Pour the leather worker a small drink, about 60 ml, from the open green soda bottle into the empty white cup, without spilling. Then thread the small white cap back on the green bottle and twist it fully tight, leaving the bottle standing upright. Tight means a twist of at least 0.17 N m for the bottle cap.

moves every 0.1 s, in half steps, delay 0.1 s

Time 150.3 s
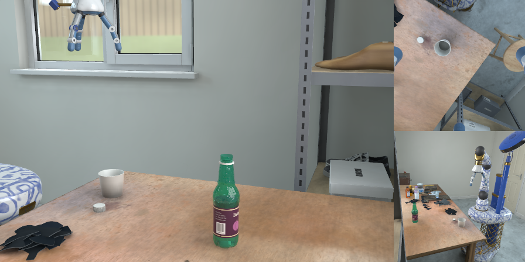C512 R426503561499600500537500593142t500418647i571541647m429541647e354469535

hold
R508506501500504500500t500506500i495497500m505497500
R523518503500508500500t500512500i490494500m510494500
R547534502511516509500i490494500m510494500
R568548500527526521500t500503501i495497502m505497502
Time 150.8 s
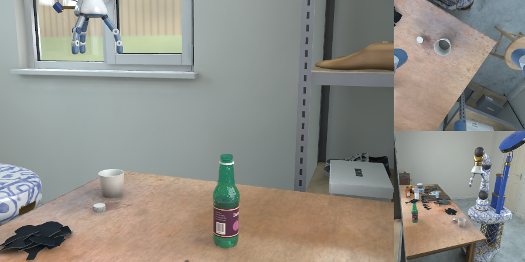C512 R431507562497600503543499590127t500428647i562536647m438536647e359469536

R586554492539536519500t500514502i481489503m519489503
R589556483545542507500t500499499i499500499m501500499
R587552473544544499500t500499499
R588548463540546501500t500501500i499499499m501499499
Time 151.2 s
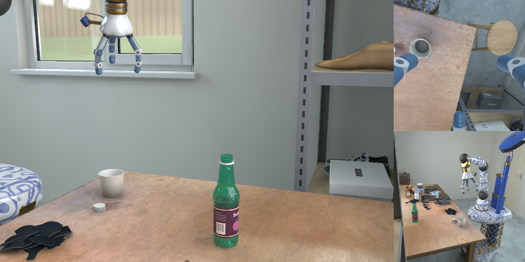C512 R449518559494594534568479570115t500432647i555532648m445532648e373473535

R589544453539546503500t500499500i505502499m495502499
R586542443537546504500t500500499
R583540436534548502500i505503499m495503499
R580538428532548502500
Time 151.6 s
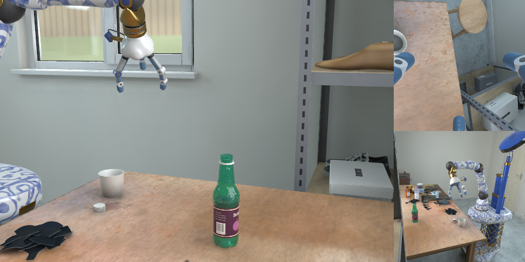C512 R469528548507581558587467536121t500431647i559534647m441534647e384478529

R574536416532548500500
R571534407532548500500
R565534401530548500500
R558534396528548501500
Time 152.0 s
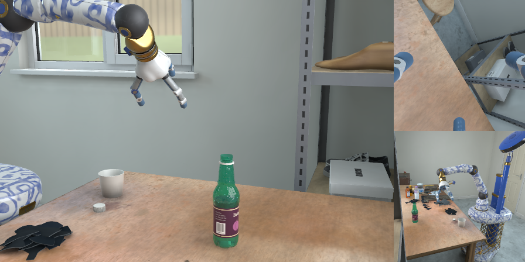C512 R485535529528566569594465495122t500431646i560535647m440534647e393484519

R549532393526548499500
R543532388524546499500e519526459
R535534387524546499500
R530534385524544499500
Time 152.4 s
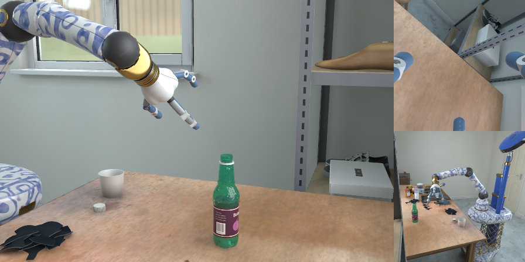C512 R495542506551553567586470458122t500431646i560535647m440534647e398490509

R522536384524542499500
R516538385524542499500
R510542386522542497500
R504544387522540497500
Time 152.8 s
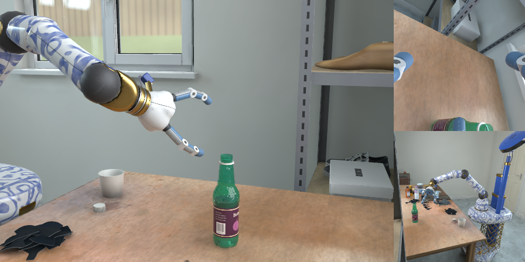C512 R499550480571542557568480430122t500431646i560535647m440534647e399497498

R498550387522538497500
R495556392522538495500e505538455
R498568416519532492500
R506582447515522488500
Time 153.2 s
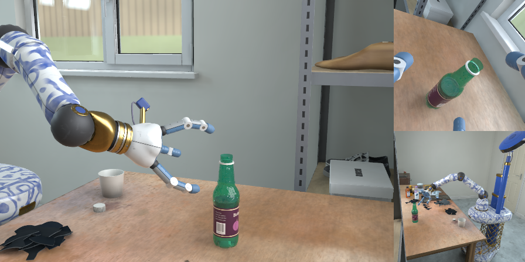C512 R499562458585531543547491412122t500431646i560535647m440534647e400506488

R511578472510512487500
R509560491506506487500
R504534502503504492500
R502512502
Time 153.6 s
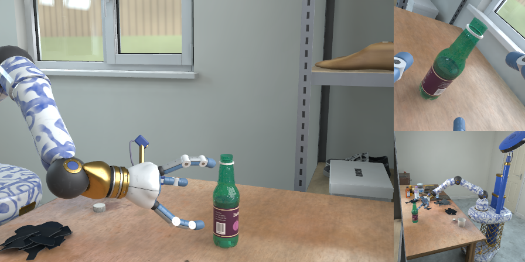C512 R501575454590521539541492409122t500431646i560535647m440534647e403515482

hold
R500500502
hold
R506504503
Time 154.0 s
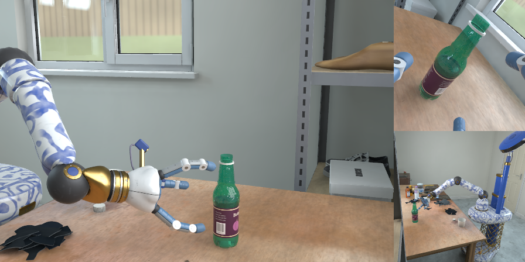C512 R502575454590521539541492409122t500431646i560535647m440534647e403515482

R517512506502500496500
R532526512503500494500
R547538519505500489500
R555540525505500489500
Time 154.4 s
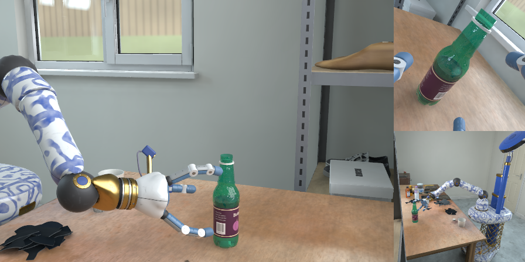C512 R508580457591516540541492409122t500431646i560535647m440534647e406523481

R557534525505502491500
R556526527
R552520528502500496500
R548514526500500498500
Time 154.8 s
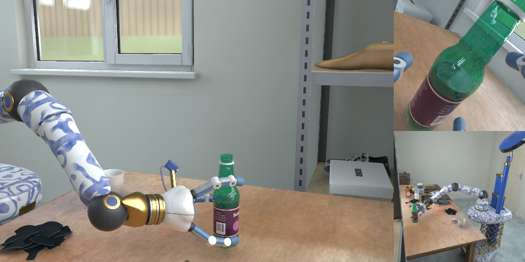C512 R520586463591510540541493409122t500431646i560535647m440534647e411535482

R548512526
R543510523500502500500
R535508520
R522504511
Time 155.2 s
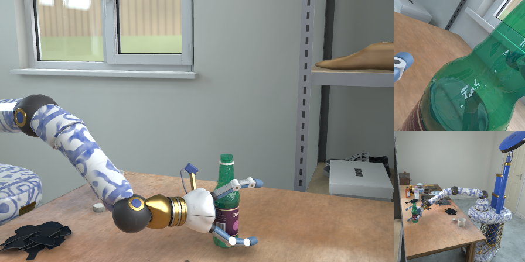C512 R530589468591510540541492409122t500431646i560535647m440534647e415542485

R509502505
hold
hold
Rt500514500i490494500m510494500
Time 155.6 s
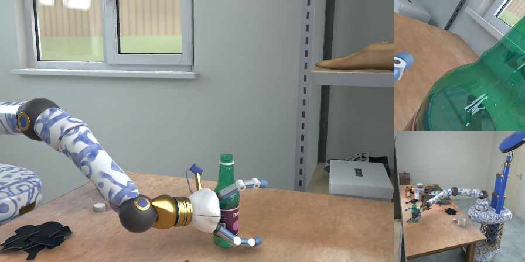C512 R531589468591510540540492409122t500431646i560535647m440534647e415543485

Rt500530502i481489502m519489502
Rt500519505i484491503m516491503
Rt500519503i487493503m513493503
Rt500520501i488493502m512493502
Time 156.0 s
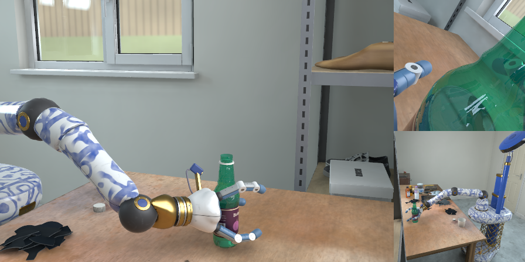C512 R531589468591510539540492409081t500455651i544525649m457525649e415543485

Rt500524498i486492501m514492501
Rt500523497i486492500m514492500
Rt500522495i485491498m514492499
Rt500522493i485491497m514492498
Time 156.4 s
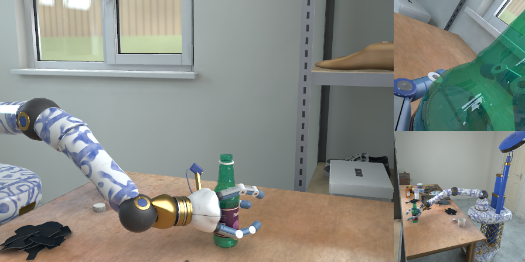C512 R531589468591511540540492409041t500482648i529518650m472517650e415543485

Rt500522491i485490497m514491497
Rt500521491i488490497m514491496
Rt500518492m513490496
R500498500t500516494m512490496
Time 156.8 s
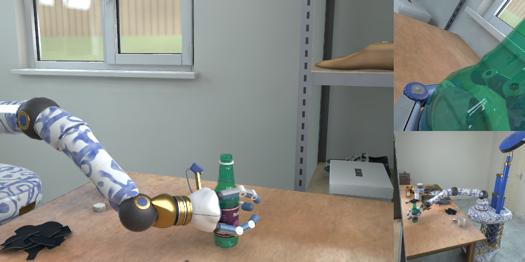C512 R531589468591511539540492409013t500499642i519512648m483511648e415543485

R497484504t500514495m508491497
R492468513500496498500
R481446526498490498500e496444515
R471436540494486499500
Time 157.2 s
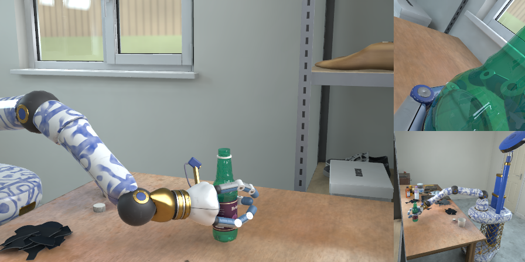C512 R529583471590510542543491410010t500501643i518511648m486509647e415536487

R457448560485480496500
R448468571479476494500
R445484577477472493500
R443494579477470491500
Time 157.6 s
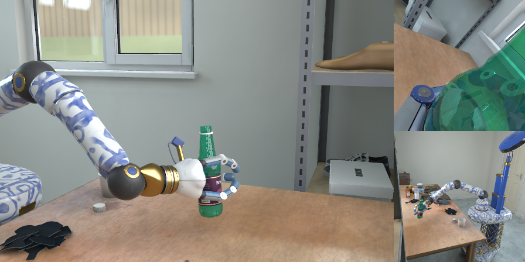C512 R518575486583513554555478420010t500502643i518511648m486509647e412520491

R445498577476470489500
R445498577476470489500e495464529
R445498579478470489500
R445498577478470487500
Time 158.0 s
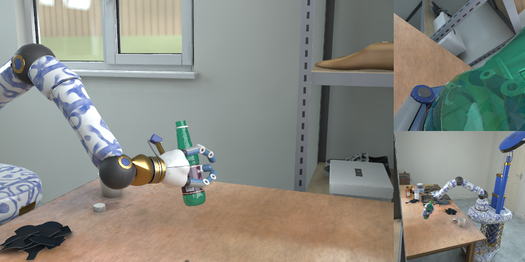C512 R505575506571516569568457440010t500502643i518511648m486509647e410512497

R448502573478472485500
R450504569478472485500
R453508564480472482500
R457510560479474480500
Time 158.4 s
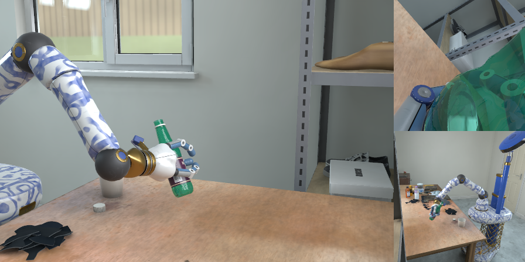C512 R495576519561518577570442458010t500502643i518511648m486509647e409506501

R460514555479476478500
R462516553479476478500
R466518549481476478500e507498521
R466518549483478476500
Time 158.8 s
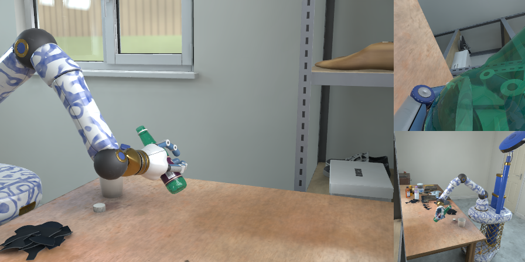C512 R487580530551521584564426479010t500502643i518511648m486509647e409505505

R466520549483478476500
R467518546483478476500
R467518546483478476500
R469518542485480476500
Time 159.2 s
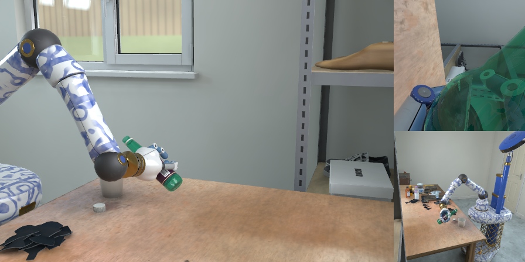C512 R479585541541522588550414498010t500501643i518511648m486509647e411505508

R476514533488484481500
R483510524490488487500
R490504513495492493500
R496500502
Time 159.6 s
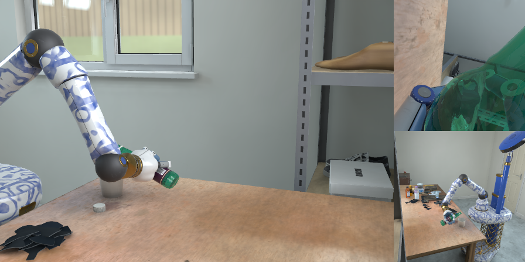C512 R475587547536524590540409508010t500501643i518511648m486509647e411505510

hold
hold
R504498500493496489500
R510498501489494477500
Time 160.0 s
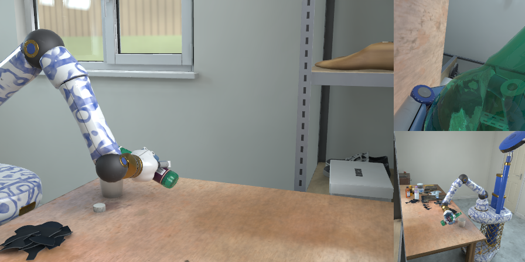C512 R476587547535524590537407510010t500501643i518511648m486509647e411505510

R510498503489494473500
R508500503489494475500
R506498501489494477500
R506498501491494479500
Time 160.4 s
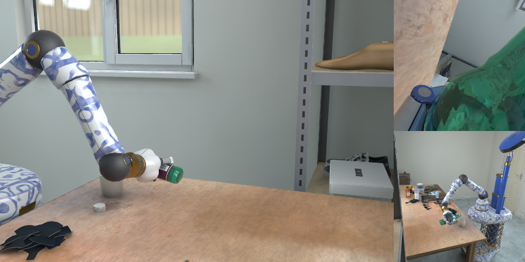C512 R478587547536524590518403519010t500501643i518511648m486509647e412506510

R502496502492496483500e503500508
R500494502494496487500
R500492502495498491500
R500494500497498494500
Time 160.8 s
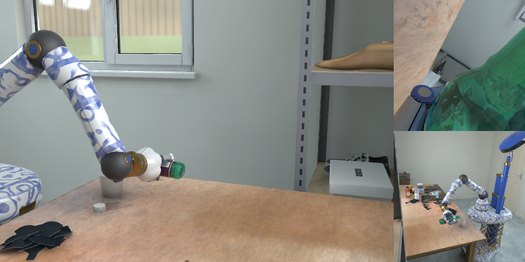C512 R478587548536524590507403523010t500501643i518511648m486509647e412505511

hold
hold
hold
hold
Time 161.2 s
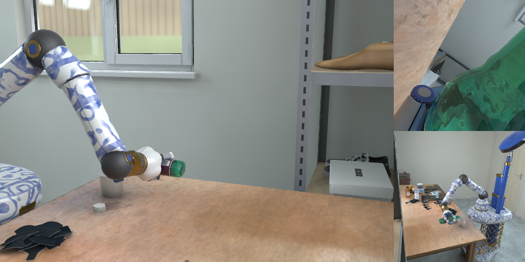C512 R478586548536524590505403524010t500501643i518511648m486509647e412505511

hold
hold
hold
hold
